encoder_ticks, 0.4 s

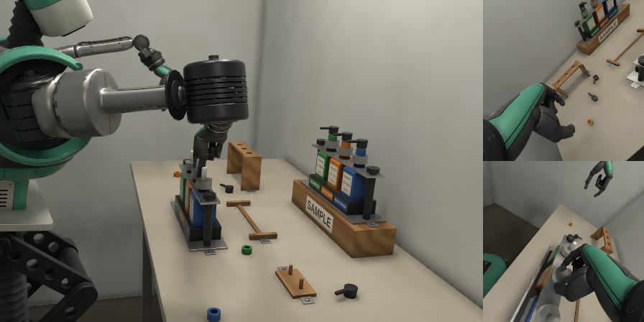R joints 112 43 -108 111 113 -44 -15, 432 -11 944, -11 2 -99, 27 96 -1, 18, tips 15 24 124, 17 69 125, 6 44 64, -10 41 57, -22 41 52. L joints 123 83 -104 101 100 -64 -7, 515 378 1035, 0 0 -100, -91 42 0, 29, tips 16 -17 125, 15 -77 126, 6 -44 74, -10 -40 66, -21 -39 60. Torso joints 231. Base. Camera -45 -1045 1293, 48 83 -27, 87 -49 6
3328,2540,817,3306,3329,1546,1881,18,15,24,124,17,69,125,6,44,64,-10,41,57,-22,41,52,3449,2992,866,3195,3183,1323,1964,29,16,-17,125,15,-77,126,6,-44,74,-10,-40,66,-21,-39,60,231,0,0,2048

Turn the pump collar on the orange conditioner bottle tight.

3473,2533,675,3449,2947,1631,2575,3,19,50,116,19,42,116,6,45,63,-10,44,55,-22,42,51,3448,2991,865,3197,3181,1325,1966,29,15,-16,124,15,-77,126,6,-44,74,-10,-40,65,-21,-39,59,232,0,0,2048
